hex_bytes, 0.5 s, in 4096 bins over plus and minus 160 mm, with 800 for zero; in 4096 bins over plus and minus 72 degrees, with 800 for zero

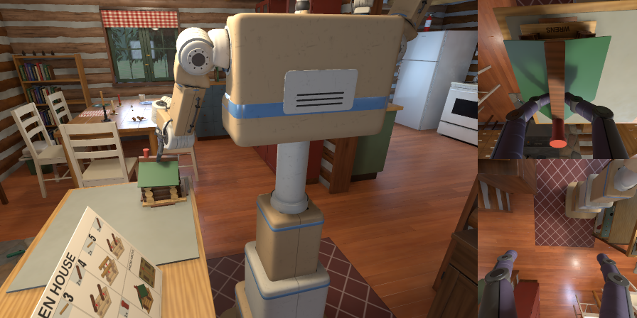R 467 77 1131, 0 100 0, -97 0 -24, 126, tips 0 -74 146, 0 74 147. L -355 449 1052, -30 95 -5, 24 3 -97, 15, tips 0 16 145, 0 -16 146. Base. Camera 635, 0 40 92, 100 1 0

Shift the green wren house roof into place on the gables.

80B7EA80380080080000080080080080080080082080D876800800800FF0800800800800800800800800800
